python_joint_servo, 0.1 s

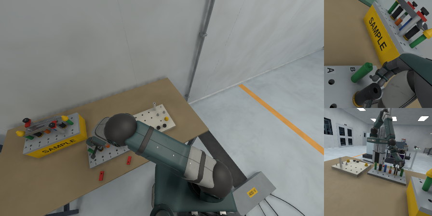R joints -69 61 86 -5 1, 278 617 86, -1 1 -100, 37 93 1, 40, tips 15 19 124, 24 74 126, 7 74 126. Torso joints 775. Base. Head 0 54. Camera 13 174 898, 59 0 -81, 0 -100 0
arm.servo_j([-1.207, 1.063, 1.506, -0.082, 0.025])
arm.gripper.move(0.040)
arm.move_thumb(0.015, 0.019, 0.124)
arm.move_index(0.024, 0.074, 0.126)
arm.move_middle(0.007, 0.074, 0.126)
torso.move(0.775)
base.move(0.000, 0.000, 0.000)
head.move(0.000, 0.940)

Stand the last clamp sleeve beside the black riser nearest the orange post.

arm.servo_j([-1.207, 0.995, 1.541, -0.049, 0.024])
